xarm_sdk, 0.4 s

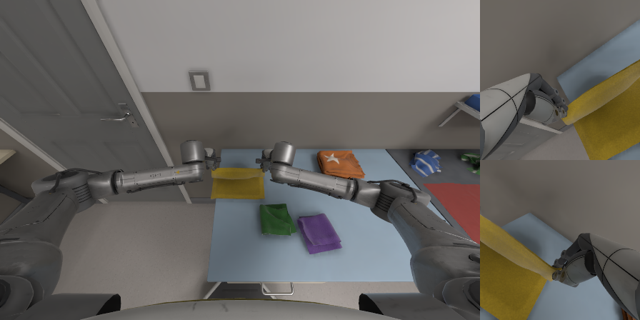R 629 -120 882, -4 7 -100, 100 5 -4, 0, tips 17 43 135, 27 56 136, 6 46 133, -12 51 131. L 626 130 893, -4 -7 -100, -100 5 4, 0, tips 18 -48 134, 25 -57 135, 7 -56 135, -11 -51 131. Base. Head 0 48. Camera 134 0 1498, 67 0 -75, 0 -100 0
right.set_servo_cartesian([629.3, -120.2, 881.7, -177.9, -4.0, 92.9])
right.set_gripper_position(0)
right.move_thumb(17.2, 42.6, 134.8)
right.move_index(26.7, 55.7, 136.2)
right.move_middle(5.6, 46.1, 132.7)
right.move_ring(-11.5, 51.1, 131.1)
left.set_servo_cartesian([625.9, 130.2, 892.7, 177.8, -4.1, -92.8])
left.set_gripper_position(0)
left.move_thumb(18.2, -48.2, 133.6)
left.move_index(25.0, -56.6, 135.3)
left.move_middle(6.8, -55.6, 135.1)
left.move_ring(-11.4, -51.1, 131.1)
base.move(0.0, 0.0, 0.0)
head.move(-0.1, 48.0)

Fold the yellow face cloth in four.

right.set_servo_cartesian([597.6, -120.8, 856.5, -188.0, -4.3, 93.7])
right.set_gripper_position(1)
right.move_thumb(19.1, 64.3, 125.9)
right.move_index(22.0, 42.3, 130.4)
right.move_middle(5.6, 44.9, 132.0)
right.move_ring(-11.5, 51.3, 130.8)
left.set_servo_cartesian([591.6, 131.0, 865.0, 188.3, -4.3, -93.5])
left.move_thumb(20.2, -66.2, 125.7)
left.move_index(22.4, -45.4, 130.9)
left.move_middle(6.0, -49.8, 132.5)
left.move_ring(-11.4, -51.7, 130.8)
base.move(0.1, 0.0, 0.0)
